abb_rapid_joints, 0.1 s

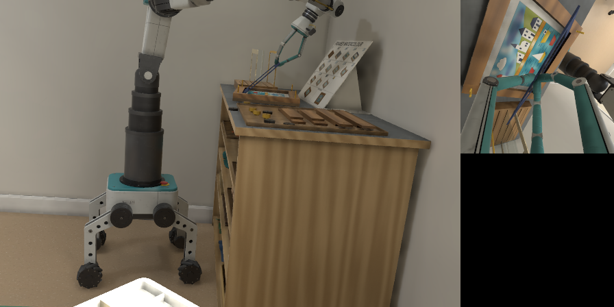R joints 110 37 -110 75 -53 100 53, 516 -146 955, -47 15 -87, -83 27 49, 1, tips 0 -9 200, 5 2 198, -5 2 199. Torso joints 272. Base. Camera -105 -1951 1016, 24 94 -23, 97 -22 8
MoveAbsJ [110.2,37.4,-110.4,74.6,-53.0,100.1,52.8], vmax, fine, tool0;
g_MoveTo 0.5;
Set_thumb [0.0,-9.3,200.0];
Set_index [5.0,2.2,198.4];
Set_middle [-4.6,2.4,198.7];
Set_torso [271.7];
Set_base [0.0,0.0,0.0];

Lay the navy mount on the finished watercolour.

MoveAbsJ [107.8,35.8,-111.0,70.0,-53.9,99.9,49.4], vmax, fine, tool0;
g_MoveTo 9.6;
Set_thumb [0.0,8.2,193.2];
Set_index [-11.0,-6.5,191.5];
Set_middle [11.4,-6.4,190.9];
Set_base [0.0,-0.1,0.0];
